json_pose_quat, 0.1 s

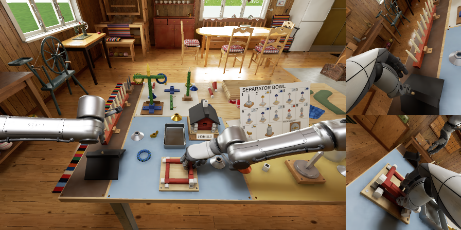R 536 -76 58, 16 16 -97, -1 99 16, 13, tips 16 36 134, 25 65 135, 6 64 136, -11 47 60. L 614 315 153, -4 0 -100, -71 -70 3, 27, tips 15 -29 134, 26 -72 136, 7 -73 135, -11 -44 71. Base. Head 0 38. Camera 142 1 645, 79 0 -62, 0 -100 0
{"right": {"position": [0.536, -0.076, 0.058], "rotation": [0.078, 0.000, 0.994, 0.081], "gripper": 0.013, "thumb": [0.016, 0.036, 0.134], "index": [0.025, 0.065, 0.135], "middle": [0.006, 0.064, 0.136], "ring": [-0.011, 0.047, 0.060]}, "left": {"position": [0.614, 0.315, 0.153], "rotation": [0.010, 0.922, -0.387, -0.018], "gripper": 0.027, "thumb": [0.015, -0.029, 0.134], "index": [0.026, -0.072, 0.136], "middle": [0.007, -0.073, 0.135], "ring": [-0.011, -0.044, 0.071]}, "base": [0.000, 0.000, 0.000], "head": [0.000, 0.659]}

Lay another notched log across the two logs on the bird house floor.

{"right": {"position": [0.537, -0.076, 0.056], "rotation": [0.082, -0.005, 0.994, 0.068], "gripper": 0.000, "thumb": [0.017, 0.058, 0.126], "index": [0.024, 0.055, 0.131], "middle": [0.006, 0.053, 0.132]}, "left": {"position": [0.614, 0.315, 0.154], "gripper": 0.028, "thumb": [0.015, -0.028, 0.134], "middle": [0.007, -0.072, 0.135], "ring": [-0.011, -0.043, 0.071]}, "head": [-0.001, 0.659]}
